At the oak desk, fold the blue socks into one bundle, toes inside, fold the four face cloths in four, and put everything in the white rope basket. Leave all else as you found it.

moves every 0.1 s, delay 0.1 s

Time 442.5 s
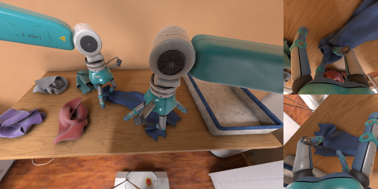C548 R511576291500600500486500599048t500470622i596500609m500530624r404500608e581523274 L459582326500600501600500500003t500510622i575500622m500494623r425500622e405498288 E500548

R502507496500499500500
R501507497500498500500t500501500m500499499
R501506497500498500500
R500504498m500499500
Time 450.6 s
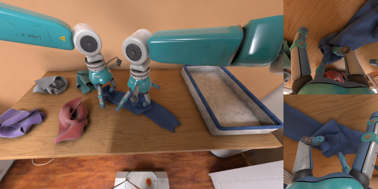C548 R497583315500600500443500582046t500470623i598500607m500530623r402500607e560513283 L459582326500600501600500500003t500510622i575500622m500494623r425500622e405498288 E500548

R502481498
R503482497
R504484496
R507487493
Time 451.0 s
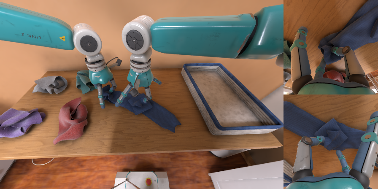C548 R498576315500600500443500582046t500470623i598500607m500530623r402500607e563511284 L459582326500600501600500500003t500510622i575500622m500494623r425500622e405498288 E500548

R511490490500499500500
R516492487
R518493485500499500500e524500499
R520495483500498500500
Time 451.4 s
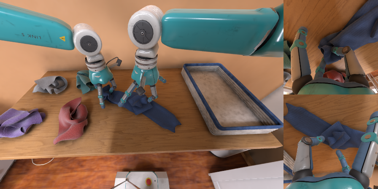C548 R503572311500600500442500581046t500470623i598500607m500530623r402500607e570511285 L459582326500600501600500500003t500510622i575500622m500494623r425500622e405498288 E500548

R520496482
R519497482500499500500
R518498484
R517501484500499500500
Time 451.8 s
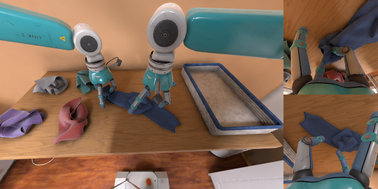C548 R511570304499600500440499580046t500470623i598500607m500530623r402500607e580512283 L459582326500600501600500500003t500510622i575500622m500494623r425500622e405498288 E500548

R515504485
R515507485
R514509485
R513510487500499499500
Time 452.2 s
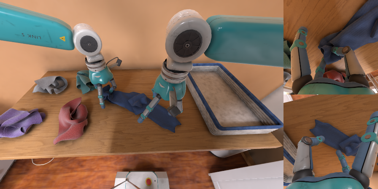C548 R518572297499600500440499580046t500470623i598500607m500530623r402500607e588514279 L459582326500600501600500500003t500510622i575500622m500494623r425500622e405498288 E500548

R511510489
R508508490
R505505493
R503502496
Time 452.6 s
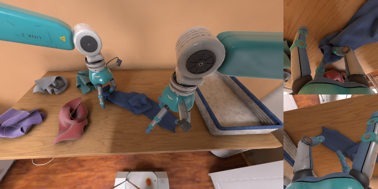C548 R523577293500600500439500579046t500470623i598500607m500530623r402500607e593516276 L459582326500600501600500500003t500510622i575500622m500494623r425500622e405498288 E500548

R501500498
hold
hold
R500501501500498500500
R499503502500496500500
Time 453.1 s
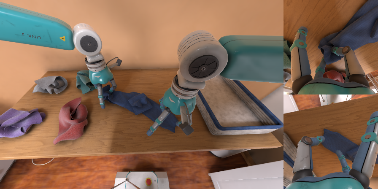C548 R524578292500600500439500579046t500470623i598500607m500530623r402500607e594516275 L459582326500600501600500500003t500510622i575500622m500494623r425500622e405498288 E500548

R499506503500494500500
R499509505500492500500
R499511504500490500500
R500511502500491500500
